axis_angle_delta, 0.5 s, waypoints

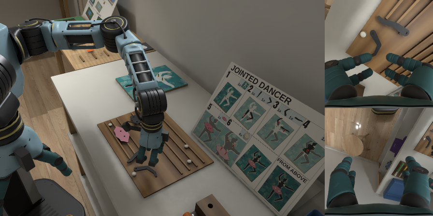R 562 -92 300, 0 0 -100, 0 100 0, 112, tips 19 -66 131, 19 66 131, -19 66 131, -19 -66 131. L 555 262 62, 0 0 -100, -36 93 0, 25, tips 19 20 109, 19 -20 109, -19 -20 109, -19 20 109. Base. Camera 918 -184 711, -47 63 -62, 80 61 2

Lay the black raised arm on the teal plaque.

right position: 0.0 0.0 0.0; rotation: 0.48 -0.88 0.00 0.1
left position: -1.2 -1.3 -2.7; rotation: -0.06 0.13 -0.99 0.8; gripper: 2.4; thumb: 0.0 -0.1 0.0; index: 0.0 0.0 -0.1; middle: 0.0 0.0 0.0; ring: 0.0 0.0 0.0
base: 0.0 0.0 0.0
